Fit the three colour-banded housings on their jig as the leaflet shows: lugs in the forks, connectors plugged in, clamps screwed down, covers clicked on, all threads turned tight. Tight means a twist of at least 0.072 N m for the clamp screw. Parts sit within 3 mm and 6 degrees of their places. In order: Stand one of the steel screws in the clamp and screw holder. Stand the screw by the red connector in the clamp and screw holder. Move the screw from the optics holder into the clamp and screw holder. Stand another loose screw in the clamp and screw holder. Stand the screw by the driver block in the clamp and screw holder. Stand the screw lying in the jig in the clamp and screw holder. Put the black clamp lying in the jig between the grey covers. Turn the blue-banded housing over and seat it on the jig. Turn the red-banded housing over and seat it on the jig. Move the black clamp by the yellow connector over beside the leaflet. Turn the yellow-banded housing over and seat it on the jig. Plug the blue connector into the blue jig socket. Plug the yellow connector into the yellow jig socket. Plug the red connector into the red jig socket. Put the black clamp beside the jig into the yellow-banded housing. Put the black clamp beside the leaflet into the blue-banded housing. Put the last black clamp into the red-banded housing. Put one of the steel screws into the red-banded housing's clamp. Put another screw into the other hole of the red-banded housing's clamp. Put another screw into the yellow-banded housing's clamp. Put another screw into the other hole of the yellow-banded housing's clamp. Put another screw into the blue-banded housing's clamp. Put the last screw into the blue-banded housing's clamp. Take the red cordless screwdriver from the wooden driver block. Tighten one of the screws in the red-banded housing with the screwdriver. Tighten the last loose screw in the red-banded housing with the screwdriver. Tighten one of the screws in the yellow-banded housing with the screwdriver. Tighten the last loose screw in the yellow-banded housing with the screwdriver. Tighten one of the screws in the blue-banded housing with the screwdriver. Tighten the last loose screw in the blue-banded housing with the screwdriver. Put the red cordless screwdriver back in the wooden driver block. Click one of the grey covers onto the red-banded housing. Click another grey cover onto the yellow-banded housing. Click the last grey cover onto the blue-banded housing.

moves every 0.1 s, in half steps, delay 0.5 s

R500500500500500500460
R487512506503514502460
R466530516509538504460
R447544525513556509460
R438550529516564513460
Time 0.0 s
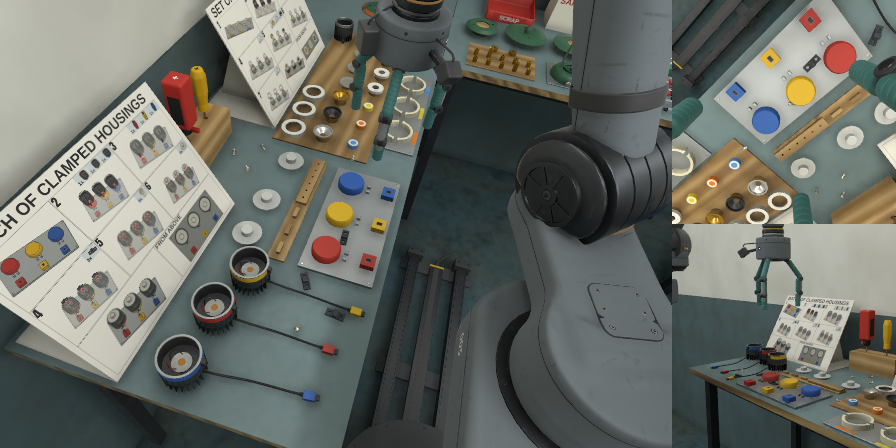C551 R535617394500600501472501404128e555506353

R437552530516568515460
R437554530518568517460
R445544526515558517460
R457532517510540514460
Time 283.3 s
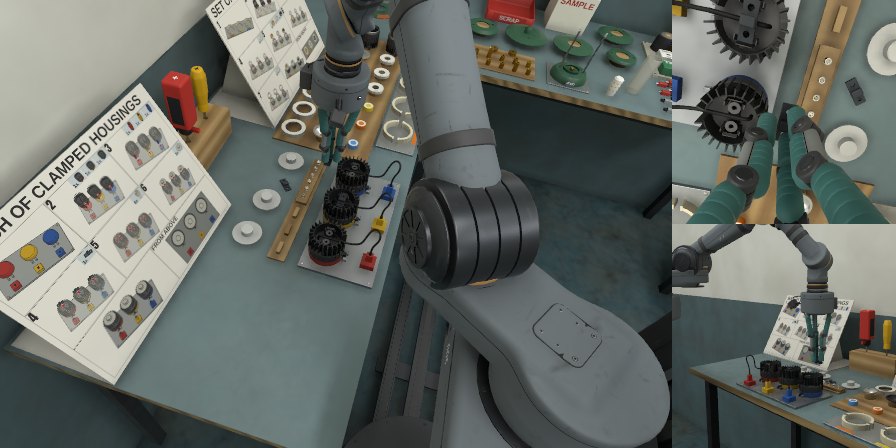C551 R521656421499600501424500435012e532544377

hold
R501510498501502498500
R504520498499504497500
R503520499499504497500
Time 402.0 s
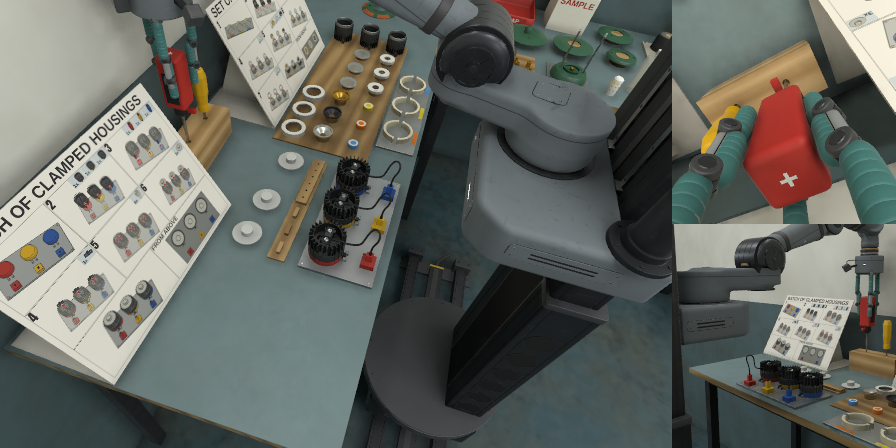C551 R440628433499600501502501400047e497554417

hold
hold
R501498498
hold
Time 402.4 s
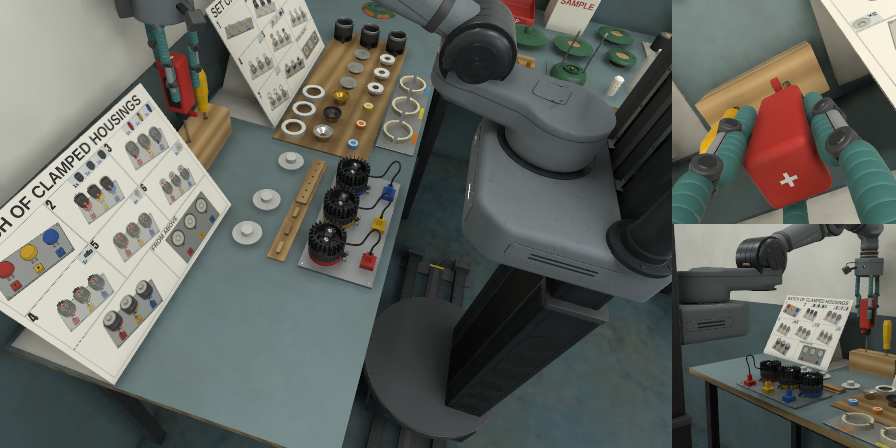C551 R440631433499600501502501400047e498555418

R500506500
R500520500
R502532501
R502536501
R501528498
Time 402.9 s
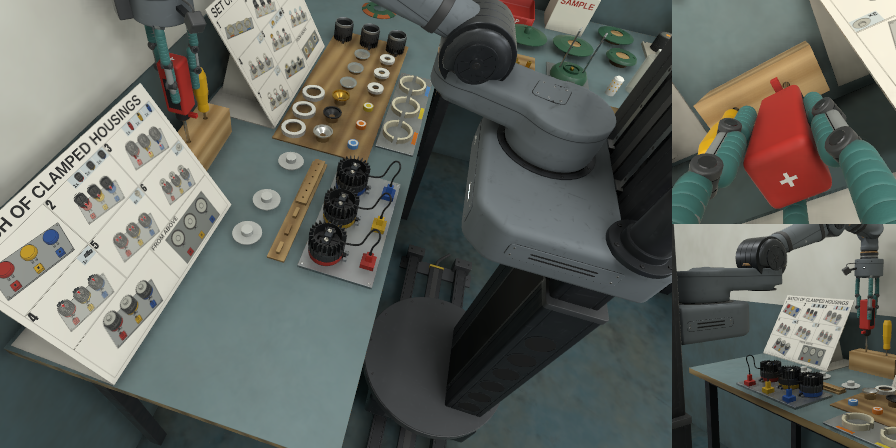C551 R440631432499600501502501400047e498555418

R501518498
R501510498
hold
hold
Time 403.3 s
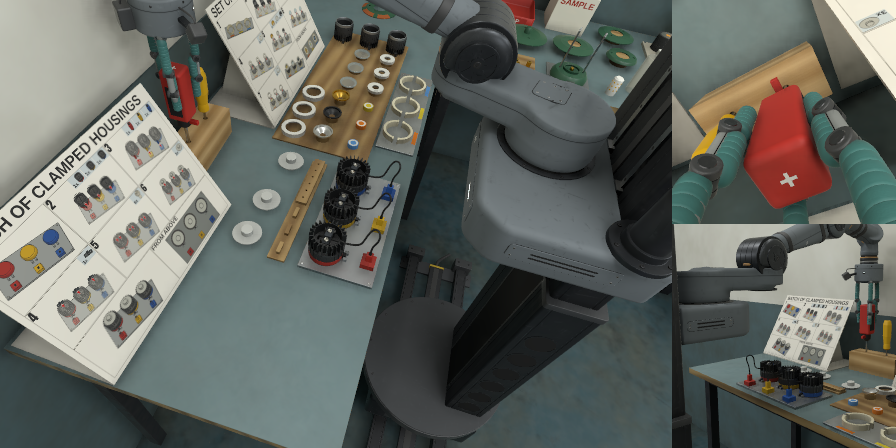C551 R440637433499600501502501400047e498557419

hold
R500498500500500500518
hold
hold
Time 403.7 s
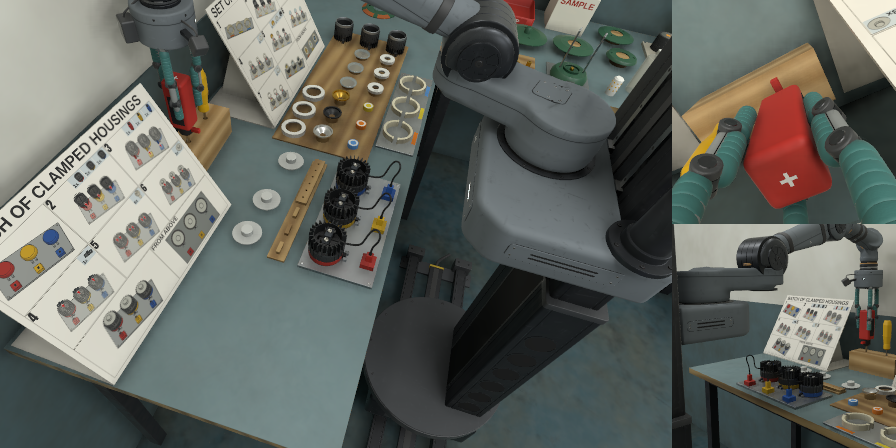C551 R440640432499600501502501400047e497558419

hold
hold
hold
R500484500
R500454500
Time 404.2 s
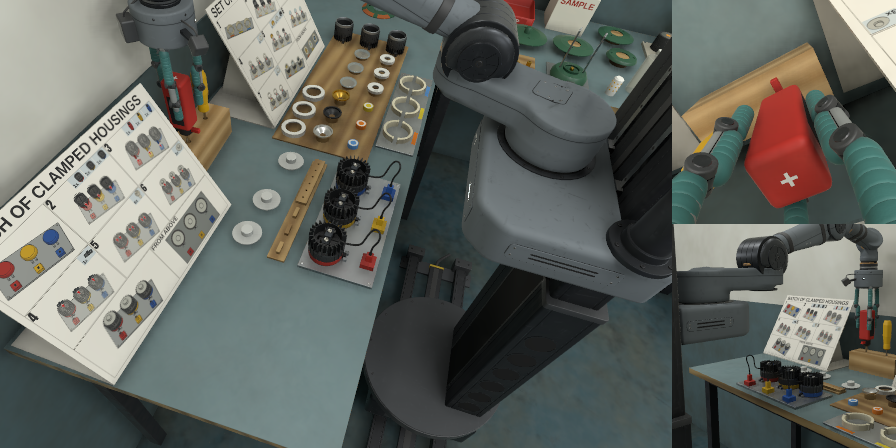C551 R440640432499600501502501400059e497558419

R500428500
R501416498
R518430495
R547458488
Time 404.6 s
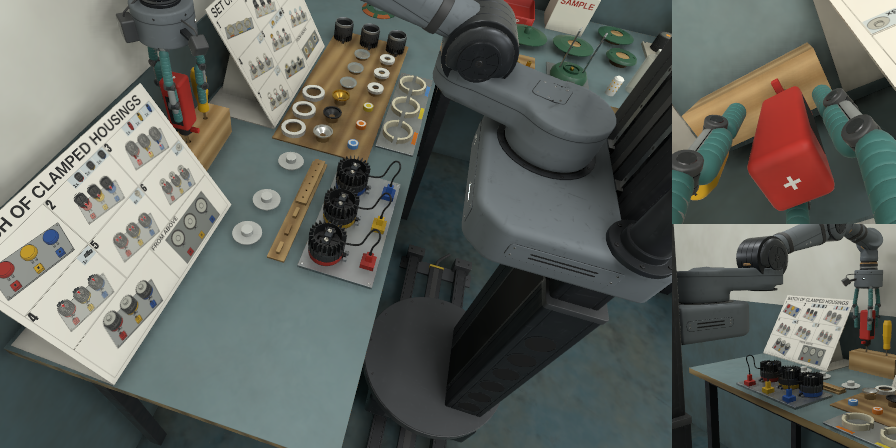C551 R440639432499600501502501400065e497558419

R571476482499498497500
R582474477498486499500
R583472468498472499470
R587480452499456497500
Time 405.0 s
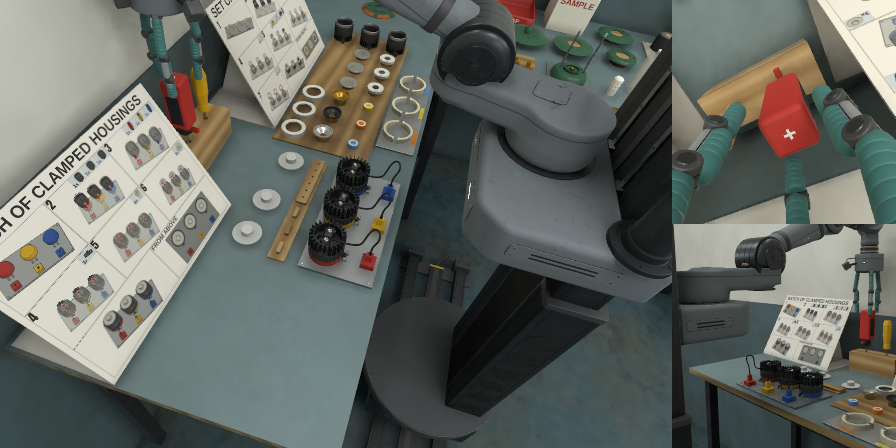C551 R441623432499600501502501400065e499551417

R590494440499442497500e576452486
R589508437499432497500
R585524443499426497500
R567550453499424497500
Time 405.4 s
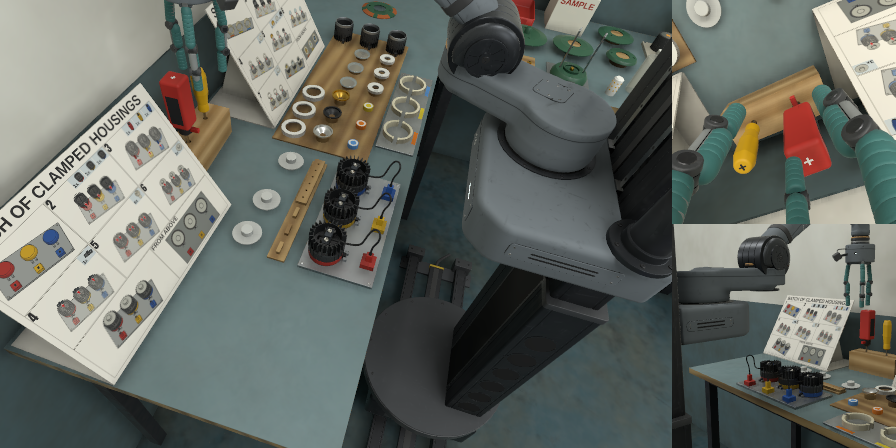C551 R455618428498600501510501400065e511538418

R547576464499422497500
R525596480498426496500
R509608494498432496500
R502610501498436499500
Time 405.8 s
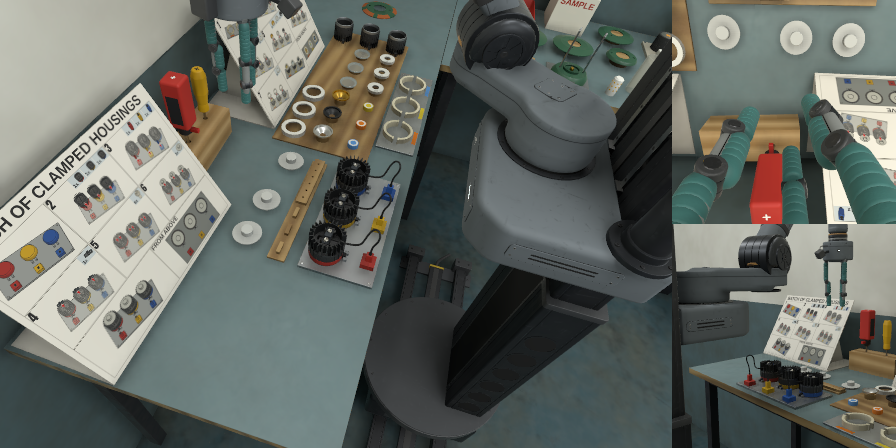C551 R476619414498600501558502418035e532524414

R500610500500438500500
R500608500499438502500
R500602500499440502500
R499584502499452502500
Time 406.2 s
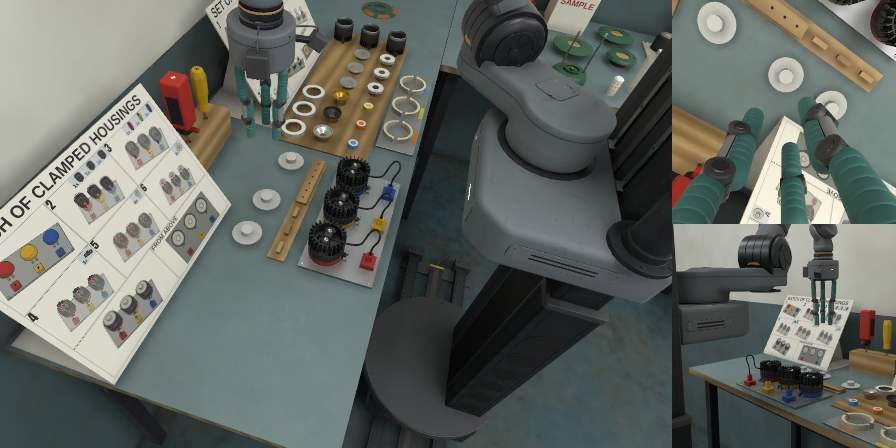C551 R483639409499600501592501461035e529529412

R497560501499466502500
R499532502499482502500
R500508500502494501500
hold
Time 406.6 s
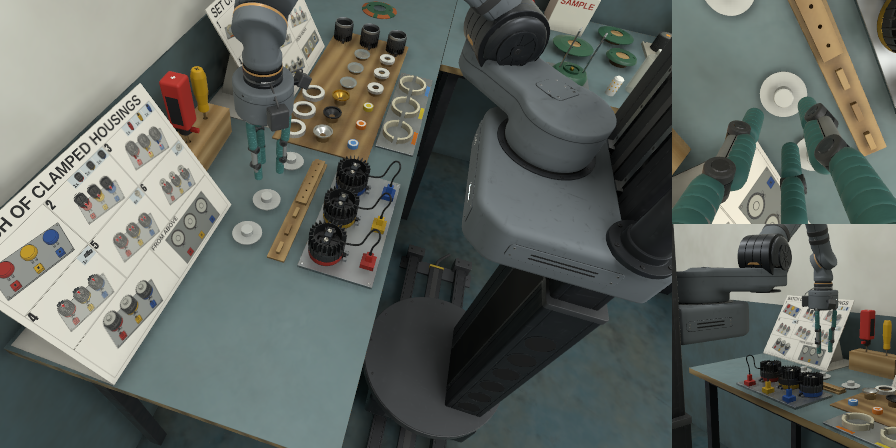C551 R483662409500600500600500508035e518541411

hold
R499516497497500501500
R498532496
R497534498e494528501
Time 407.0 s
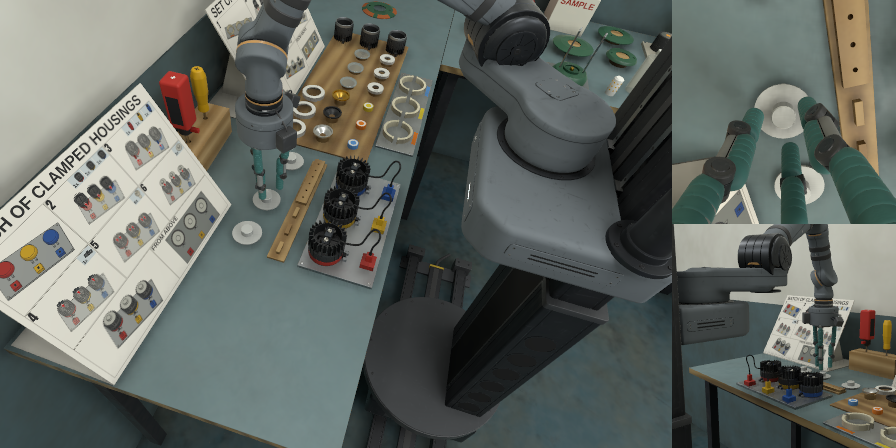C551 R483671409499600500597501524035e515547411

R498526499
R502514501
R500504500499500502477
hold
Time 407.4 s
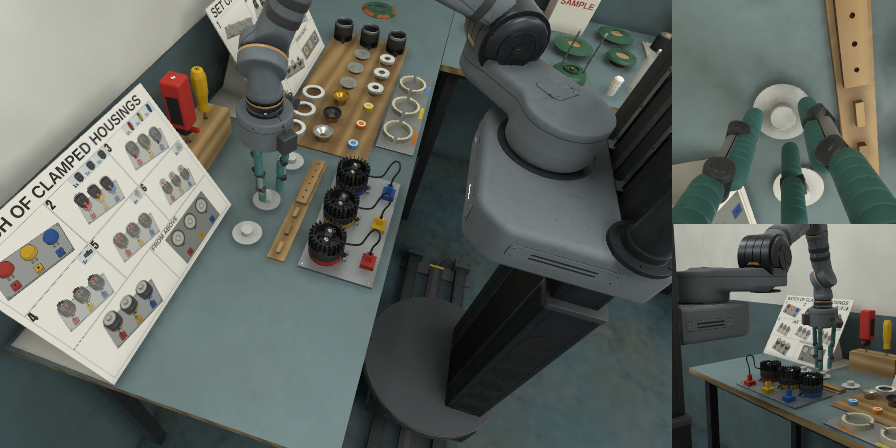C551 R483674409499600500597501524035e513550411

R500502500
hold
R500502500
hold
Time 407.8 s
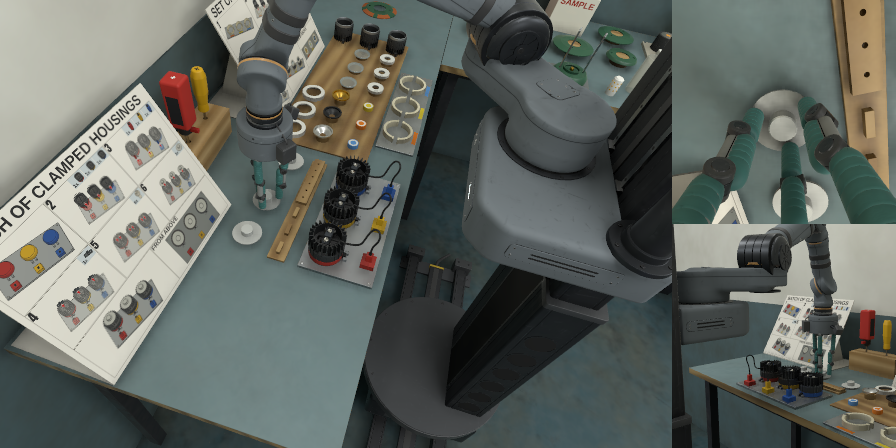C551 R482677408499600499597501524035e513553411

hold
hold
hold
hold
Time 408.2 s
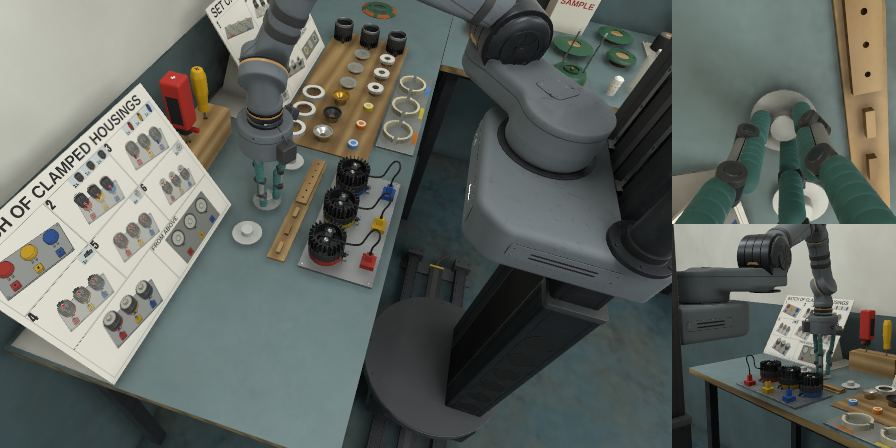C551 R482678408499600499597502524022e513553411

hold
hold
R500480500
R500456500501504498500
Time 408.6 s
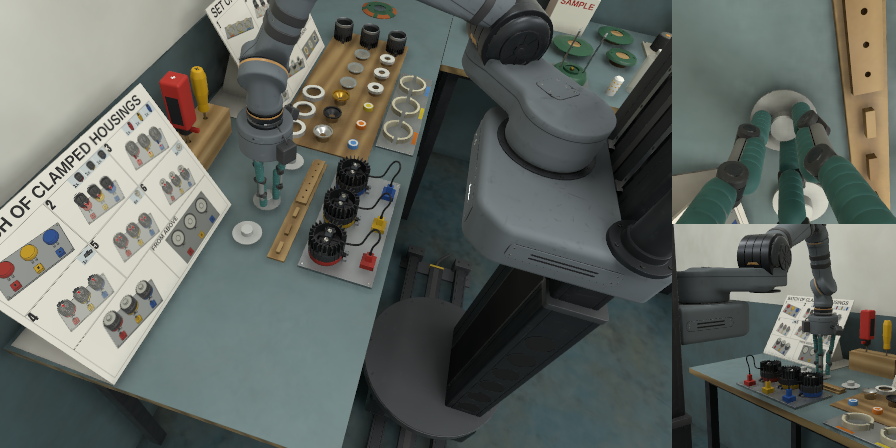C551 R482678408499600499597501524022e513553411

R500434500501516498500
R502424497500530500500
R518422480500546500500
R539430463501556498500
R558458445501558498500
R572486430499554497500
